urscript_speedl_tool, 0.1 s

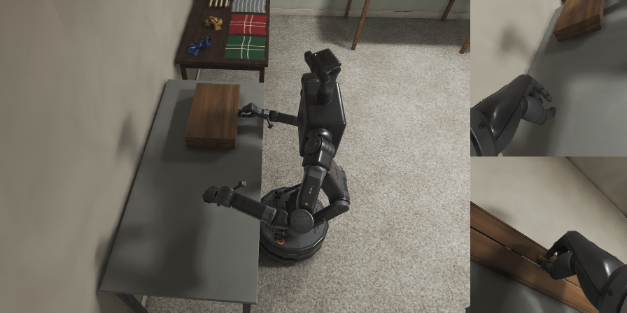R 11 1467 1510, -94 34 1, -33 -94 2, 0, tips 17 36 124, 17 55 125, 7 45 62, -10 43 56, -22 42 50. L -107 1307 772, 0 100 0, 61 0 -79, 5, tips 15 -32 124, 16 -61 125, 7 -44 74, -9 -41 66, -21 -39 60. Base. Camera 2336, -1 78 62, 100 2 0

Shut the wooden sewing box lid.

speedl(in_tool([0.001, -0.010, 0.003, 0.00, 0.00, 0.00]), a=5) # right
rq_move(255) # right
set_thumb([0.000, 0.000, 0.000]) # right
set_index([0.000, 0.000, 0.000]) # right
set_middle([0.000, 0.000, 0.000]) # right
set_ring([0.000, 0.000, 0.000]) # right
set_little([0.000, 0.000, 0.000]) # right
speedl(in_tool([0.000, 0.000, 0.000, 0.00, 0.00, 0.00]), a=5) # left
rq_move(240) # left
set_thumb([0.000, 0.000, 0.000]) # left
set_index([0.000, 0.000, 0.000]) # left
set_middle([0.000, 0.000, 0.000]) # left
set_ring([0.000, 0.000, 0.000]) # left
set_little([0.000, 0.000, 0.000]) # left
set_base([0.000, 0.000, 0.00])
